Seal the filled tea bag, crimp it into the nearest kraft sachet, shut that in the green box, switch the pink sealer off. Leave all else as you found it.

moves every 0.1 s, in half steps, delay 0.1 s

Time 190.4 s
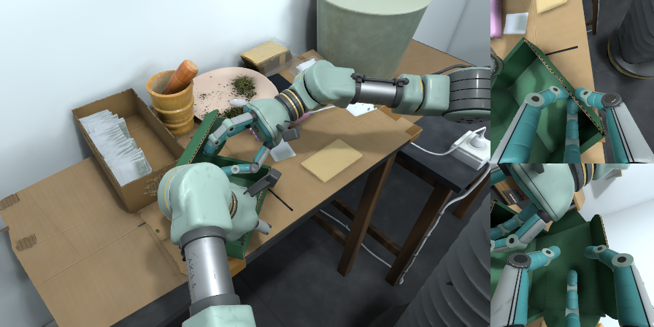C546 R485620368418527449444441559044t500470647i525515646m474515646e604605391 L500646351529586542584498446011t500513646i512493646m489494646e506602260

hold
hold
hold
Lt500499500
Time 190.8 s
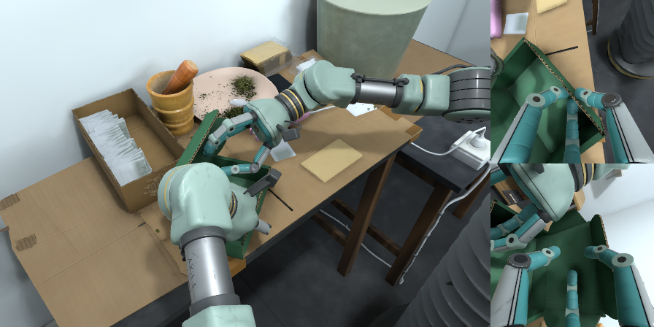C546 R485620368418527449444441559044t500470647i525515646m474515646e604605391 L500646351529586542584498446011t500513646i512493647m489494646e506602260

hold
hold
Li500501499
hold
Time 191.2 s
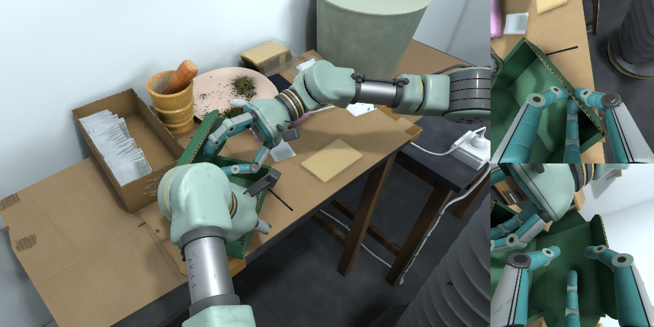C546 R485620368418527449444441559044t500470647i525515646m474515646e604605391 L500646351529586542584498446011t500513647i512493647m489494646e506602260

Lt500499499
hold
hold
hold
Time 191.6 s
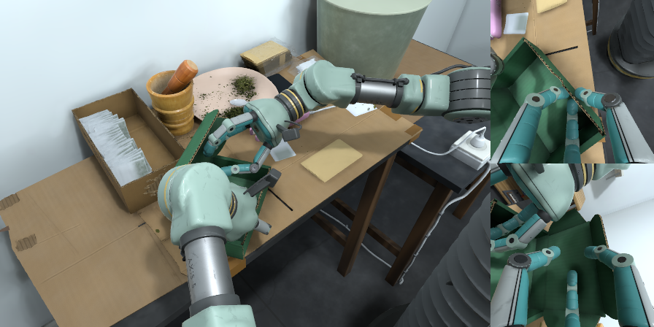C546 R485620368418527449444441559044t500470647i525515646m474515646e604605391 L500646351529586542584498446011t500513646i511493646m489494646e506602260

hold
hold
Li501500500
hold
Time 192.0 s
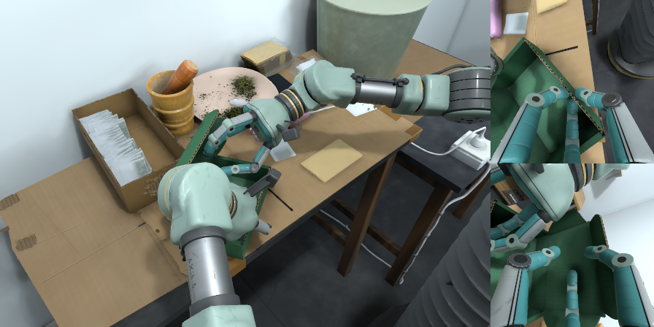C546 R485620368418527449444441559044t500470647i525515646m474515646e604605391 L500646351529586542584498446011t500514646i511493646m489494646e506602260

hold
hold
Lt500499500
Li500501500
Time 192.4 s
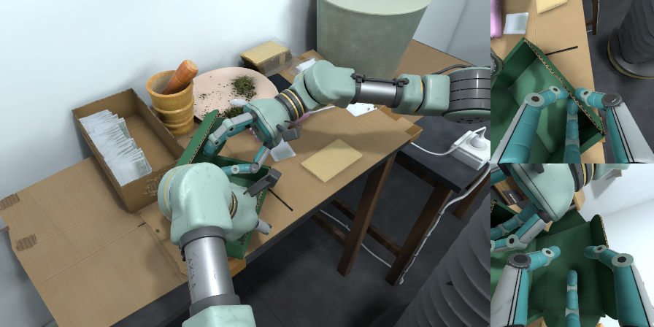C546 R485620368418527449444441559044t500470647i525515646m474515646e604605391 L500646351529586542584498446011t500513646i512493646m489494646e506602260

hold
hold
hold
hold
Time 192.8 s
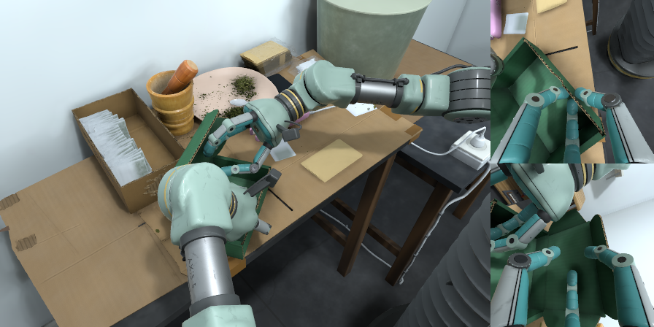C546 R485620368418527449444441559044t500470647i525515646m474515646e604605391 L500646351529586542584498446011t500513647i512493646m489494646e506602260

hold
hold
hold
hold
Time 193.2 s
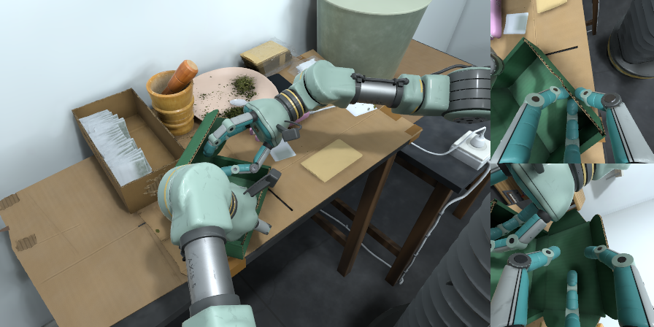C546 R485620368418527449444441559044t500470647i525515646m474515646e604605391 L500646351529586542584498446011t500513647i512493646m489494646e506602260

hold
hold
hold
hold
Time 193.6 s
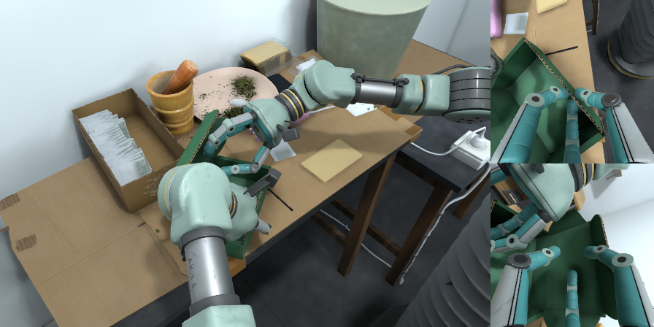C546 R485620368418527449444441559044t500470647i525515646m474515646e604605391 L500646351529586542584498446011t500513647i512493646m489494646e506602260

hold
hold
hold
hold
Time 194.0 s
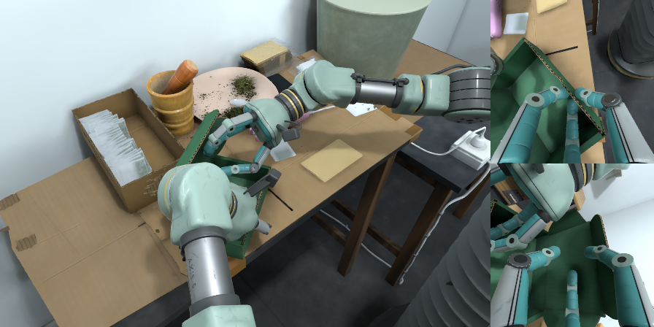C546 R485620368418527449444441559044t500470647i525515646m474515646e604605391 L500646351529586542584498446011t500513647i512493646m489494646e506602260

hold
Li500502500
Li500502500
Li500502500
